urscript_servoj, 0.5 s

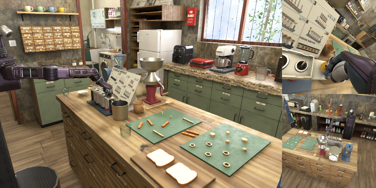R joints 94 56 -104 65 70 -53 49, 613 -433 1053, 1 1 -100, 87 -49 1, 0, tips 7 31 105, 16 31 98, 5 40 104, -8 34 51, -18 33 46. Torso joints 750. Base. Camera 5 -1658 1537, 56 76 -33, 80 -59 -1
servoj([1.6402, 0.9807, -1.8232, 1.1344, 1.2169, -0.9210, 0.8478])
rq_move(255)
set_thumb([0.007, 0.031, 0.105])
set_index([0.016, 0.031, 0.098])
set_middle([0.005, 0.040, 0.104])
set_ring([-0.008, 0.034, 0.051])
set_little([-0.018, 0.033, 0.046])
set_torso([0.750])
set_base([0.000, 0.000, 0.0000])

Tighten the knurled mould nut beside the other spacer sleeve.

servoj([1.6307, 0.9552, -1.8202, 1.0912, 1.2330, -0.9111, 0.8257])
rq_move(146)
set_thumb([0.008, 0.014, 0.105])
set_index([0.025, 0.061, 0.104])
set_middle([0.005, 0.062, 0.105])
set_ring([-0.009, 0.034, 0.053])
set_little([-0.018, 0.032, 0.048])
set_base([0.000, 0.000, -0.0003])
